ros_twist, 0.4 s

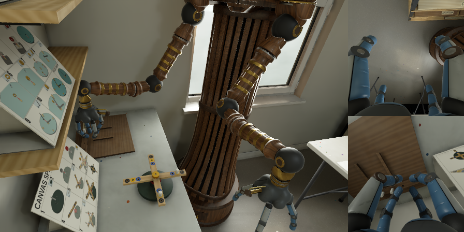R 642 -529 122, -1 1 -100, 95 -31 -1, 33, tips 0 -26 179, 27 -1 179, 0 27 179, -26 0 179. L 603 406 138, 0 0 -100, 0 -100 0, 195, tips 0 110 179, 110 0 179, 0 -110 179, -110 0 179. Base. Camera 1212 302 869, -74 -40 -55, -51 85 7

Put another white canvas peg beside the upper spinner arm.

right_twist: {linear: {x: -0.035, y: -0.209, z: -0.037}, angular: {x: 0.00, y: -0.01, z: 0.01}}
right_gripper: {position: 0.033}
right_thumb: {thumb_x: 0.000, thumb_y: 0.000, thumb_z: 0.000}
right_index: {index_x: 0.000, index_y: 0.000, index_z: 0.000}
right_middle: {middle_x: 0.000, middle_y: 0.000, middle_z: 0.000}
right_ring: {ring_x: 0.000, ring_y: 0.000, ring_z: 0.000}
left_twist: {linear: {x: 0.000, y: 0.000, z: 0.000}, angular: {x: 0.00, y: 0.00, z: 0.00}}
left_gripper: {position: 0.195}
left_thumb: {thumb_x: 0.000, thumb_y: 0.000, thumb_z: 0.000}
left_index: {index_x: 0.000, index_y: 0.000, index_z: 0.000}
left_middle: {middle_x: 0.000, middle_y: 0.000, middle_z: 0.000}
left_ring: {ring_x: 0.000, ring_y: 0.000, ring_z: 0.000}
cmd_vel: {linear: {x: 0.000, y: 0.000}, angular: {z: 0.000}}
